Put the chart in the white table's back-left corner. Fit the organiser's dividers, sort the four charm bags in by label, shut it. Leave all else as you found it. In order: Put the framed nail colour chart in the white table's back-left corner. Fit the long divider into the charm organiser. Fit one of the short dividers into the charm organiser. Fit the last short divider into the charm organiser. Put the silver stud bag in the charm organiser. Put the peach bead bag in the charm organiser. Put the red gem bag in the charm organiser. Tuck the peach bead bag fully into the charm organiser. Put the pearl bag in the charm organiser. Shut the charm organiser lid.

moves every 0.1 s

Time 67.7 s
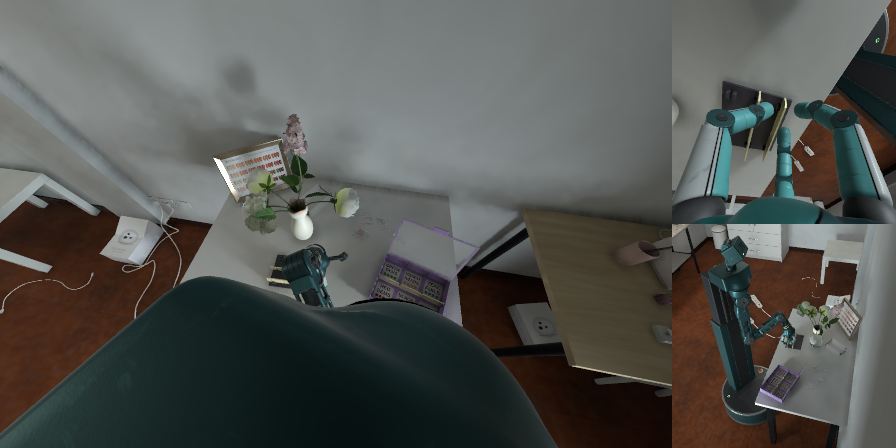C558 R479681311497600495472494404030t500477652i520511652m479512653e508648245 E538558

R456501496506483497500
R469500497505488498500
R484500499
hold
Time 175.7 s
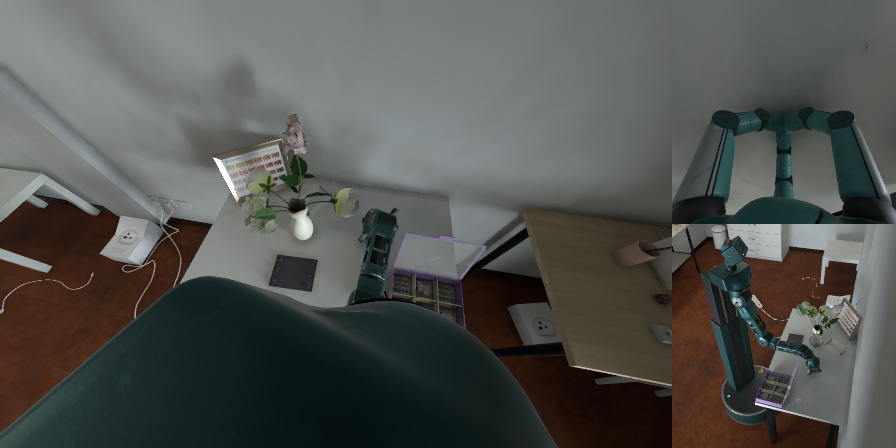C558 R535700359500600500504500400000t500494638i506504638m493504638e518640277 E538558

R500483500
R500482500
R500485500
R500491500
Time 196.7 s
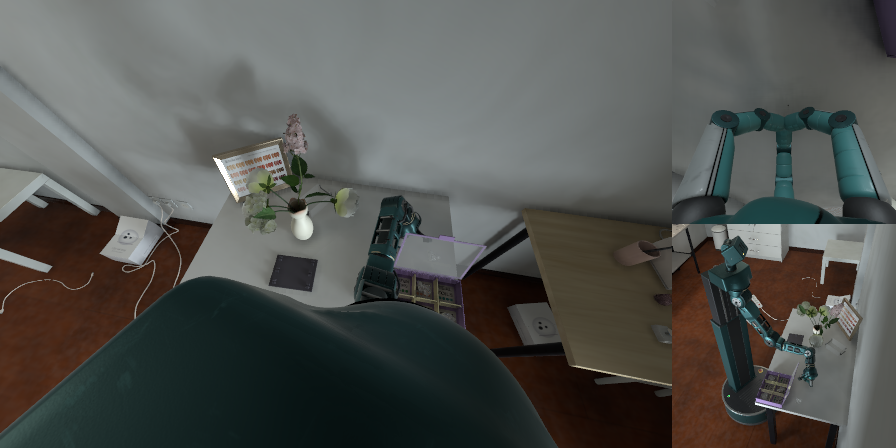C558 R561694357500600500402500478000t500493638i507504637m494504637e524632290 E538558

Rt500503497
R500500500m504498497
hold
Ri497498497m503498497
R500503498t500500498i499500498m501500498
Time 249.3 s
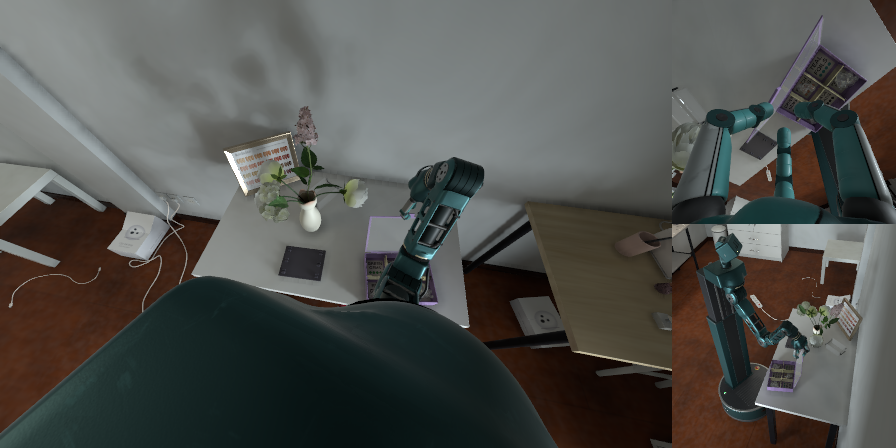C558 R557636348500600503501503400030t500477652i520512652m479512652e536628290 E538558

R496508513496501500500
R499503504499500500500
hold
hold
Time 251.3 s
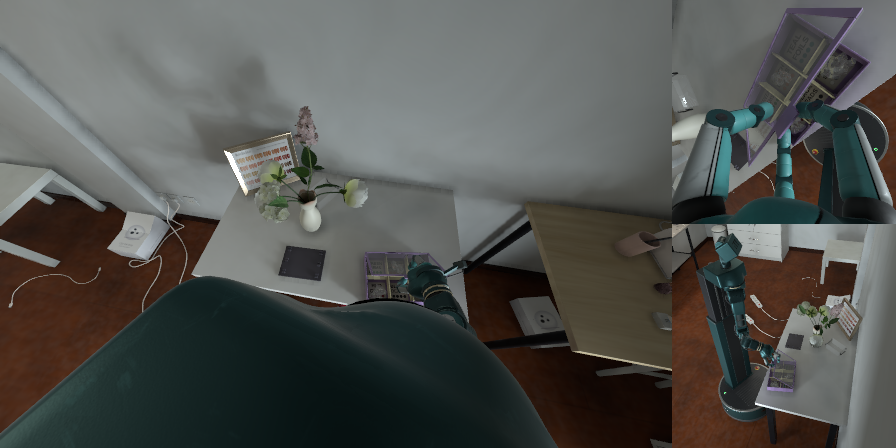C558 R556663305499588548500548412031t500476652i520512653m479512652e500647241 E538558

R500535475511500500500
R500533480509500499500
R500530484508500499500
R500526488507500500500
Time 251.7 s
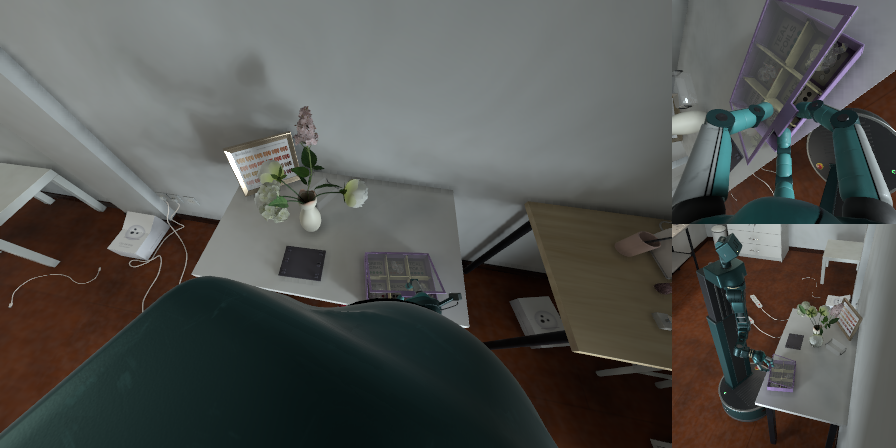C558 R556676296500579561500561421031t500476652i520512653m479512652e491646243 E538558

R500523492506500500500
R500520494504500500500
R500518496502500500500
R501516497501500500500
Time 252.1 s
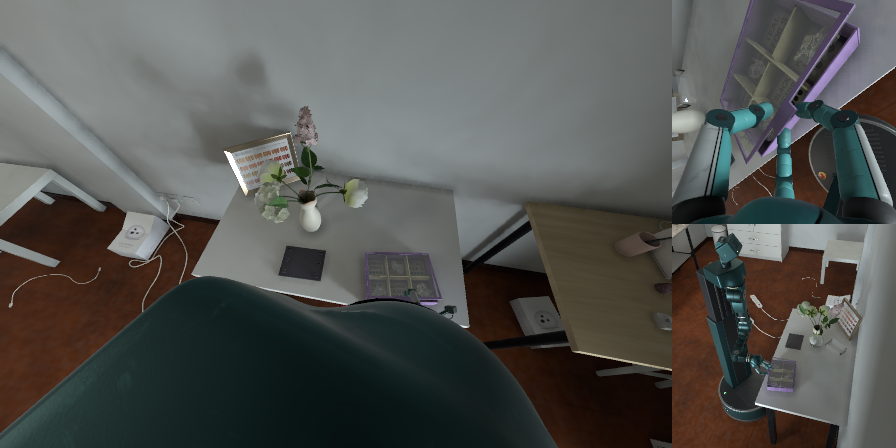C558 R556685293500575566500566425031t500476652i520512653m479512652e491646244 E538558

R500514498501500500500
R500512499
R500510500
R500509500
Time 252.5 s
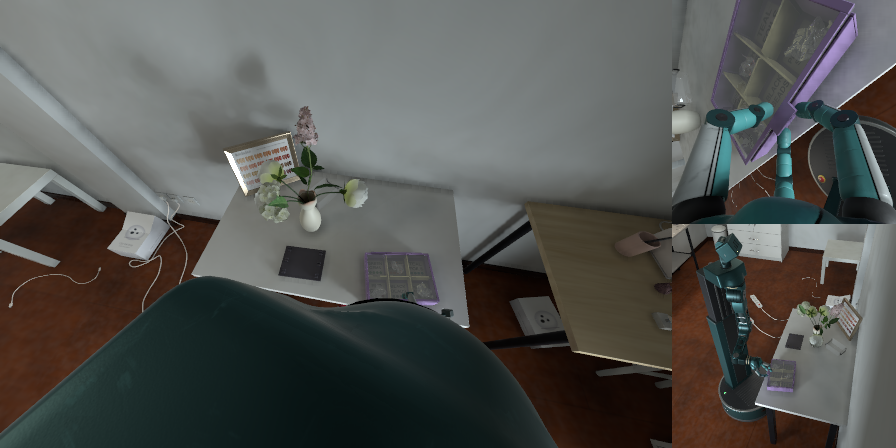C558 R556690293500574567500567426031t500476652i520512653m479512652e492646245 E538558

R500508500
R500507500
R500504500
hold
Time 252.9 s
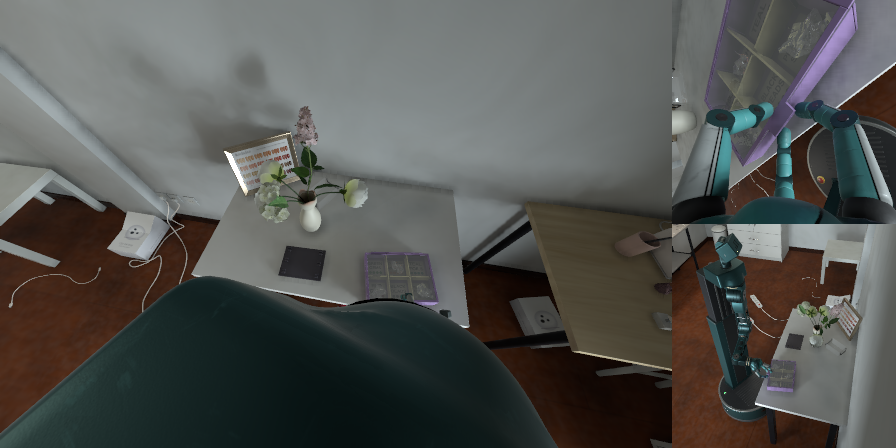C558 R556693293500574567500567426031t500476652i520512653m479512652e492646245 E538558

hold
R500498500t500497500i503502500m498501500
R500496499t500492500i507504500m493504500
R500495494t500487500i512507500m488507500
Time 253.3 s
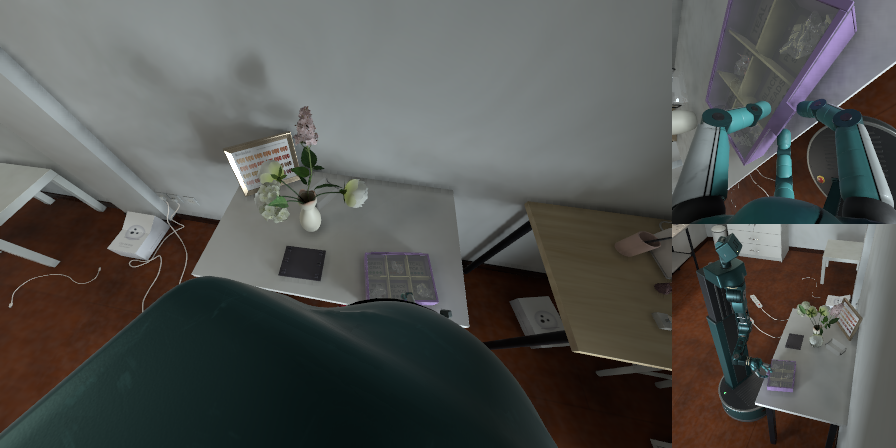C558 R556692292500574567500567426040t500471653i524514653m476514652e492646245 E538558

R500494487t500489500
R500486482t500493500i507504500m493504500
R500475481
R500464485
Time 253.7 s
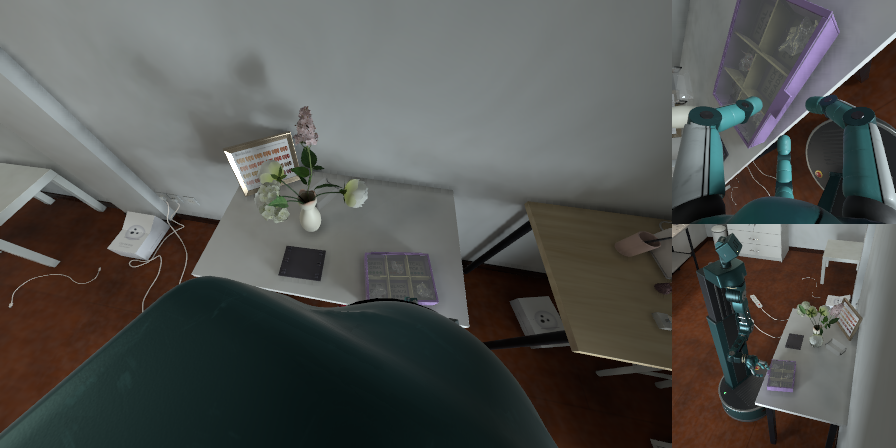C558 R556684285500574567500567426059t500462653i533519653m467519652e492646247 E538558

R499457489
R500454491
R500456491
R500464493
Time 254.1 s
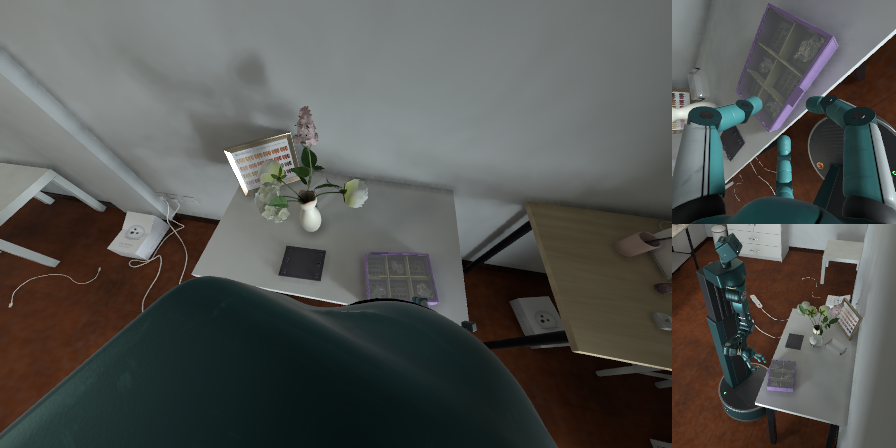C558 R556666281500574567500567426060t500462653i533519653m467519652e494646248 E538558

R500473495
R500486498
hold
R500500500
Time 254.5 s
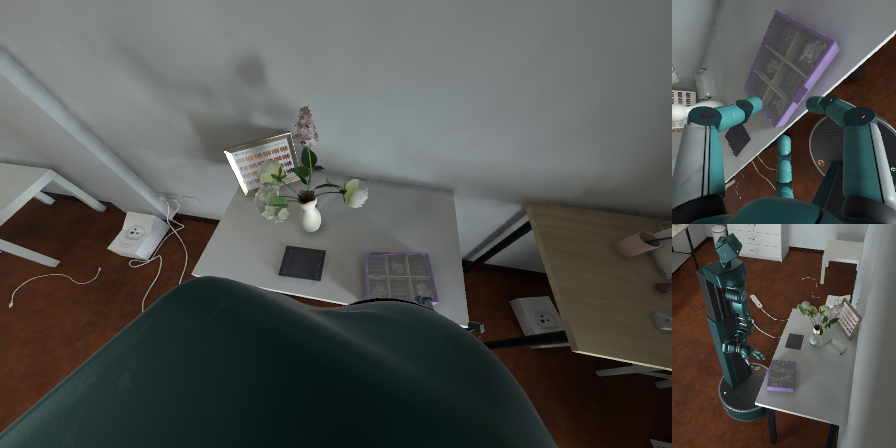C558 R556660280500574567500567426060t500462653i533519653m467519652e496646248 E538558

hold
hold
hold
hold
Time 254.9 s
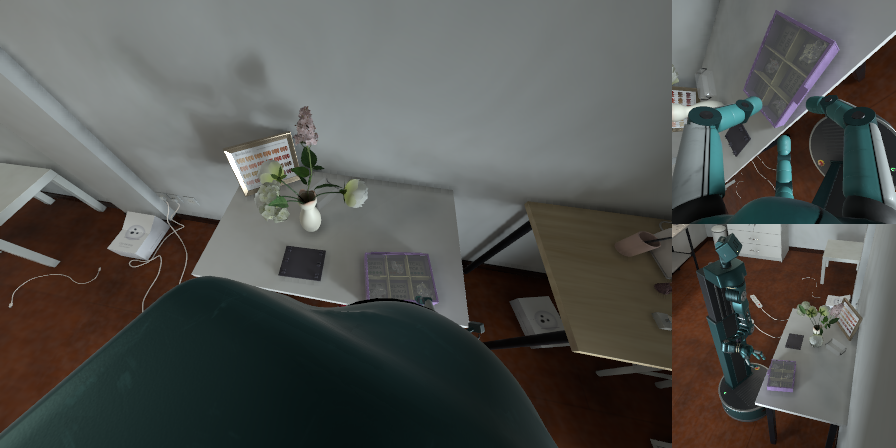C558 R556661280500574567500567426060t500462653i533519653m467519652e496646248 E538558

hold
hold
hold
hold
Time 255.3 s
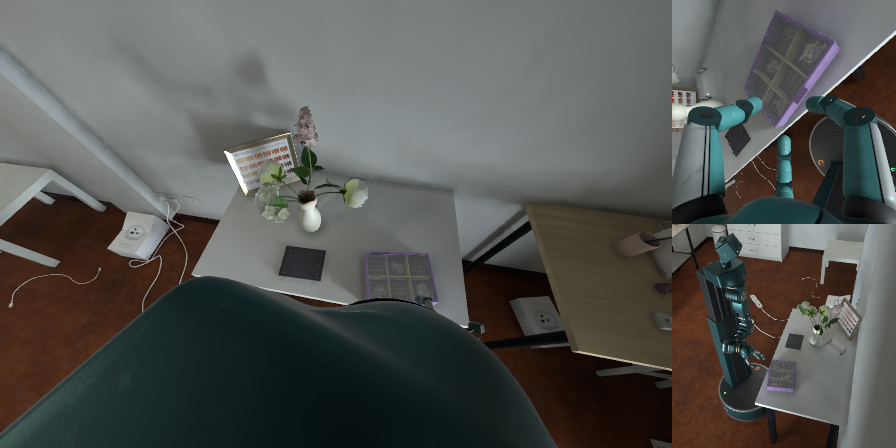C558 R556661280500574567500567426060t500462653i533519653m467519652e496646248 E538558

done
